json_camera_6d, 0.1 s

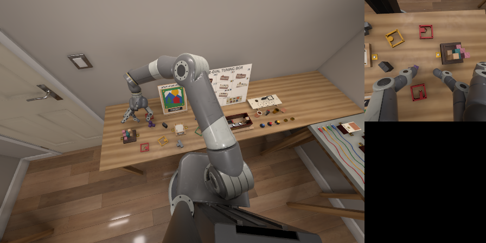R -274 -15 839, -1 80 60, -100 4 -7, 39, tips 0 -32 176, 30 121 160, 0 30 178, -30 124 157. Base. Camera 841, 0 -48 -87
{"arm": {"position": [-0.274, -0.015, 0.839], "rotation": [0.083, 0.602, -0.794, -0.997, 0.040, -0.073], "gripper": 0.039, "thumb": [0.000, -0.032, 0.176], "index": [0.030, 0.121, 0.160], "middle": [0.000, 0.030, 0.178], "ring": [-0.030, 0.124, 0.157]}, "base": [0.000, 0.000, 0.000]}

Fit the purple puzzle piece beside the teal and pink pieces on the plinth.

{"arm": {"position": [-0.259, -0.020, 0.845], "rotation": [-0.084, 0.588, -0.805, -0.993, -0.120, 0.016], "gripper": 0.039, "thumb": [0.000, -0.032, 0.176], "index": [0.030, 0.125, 0.156], "middle": [0.000, 0.030, 0.178], "ring": [-0.030, 0.125, 0.157]}, "base": [0.000, 0.000, 0.000]}
